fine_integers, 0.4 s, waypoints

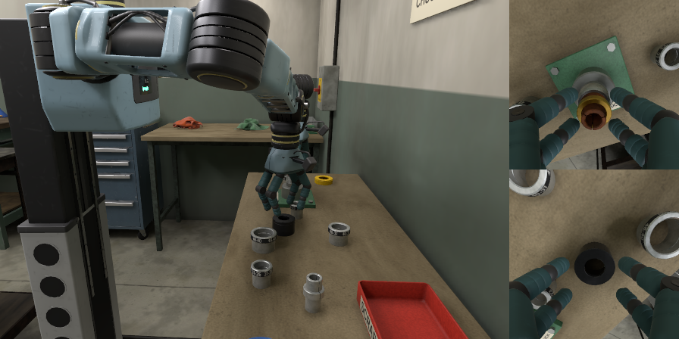R 427 -83 66, 0 0 -100, -85 -53 0, 48, tips 19 -32 131, 19 32 131, -19 32 131, -19 -32 131. L 474 113 97, 0 0 -100, -46 -89 0, 31, tips 19 23 131, 19 -24 131, -19 -24 131, -19 24 131. Base. Camera 345 -790 351, 2 96 -27, 100 -2 0
42686,-8332,6625,27462,-15236,42,4799,1867,-3225,13129,1857,3195,13136,-1857,3186,13060,-1857,-3198,13072,47417,11301,9661,30490,-7490,-41,3098,1903,2346,13143,1857,-2372,13112,-1857,-2361,13106,-1857,2359,13096,0,0,0

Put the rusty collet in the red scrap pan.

42681,-8328,6618,27465,-15234,43,3482,1867,-2497,13134,1857,2455,13142,-1857,2351,13123,-1857,-2365,13135,47432,11322,9700,30453,-7623,-57,1681,1904,1471,13147,1857,-1684,13114,-1857,-1672,13108,-1857,1671,13098,-16,-17,-1
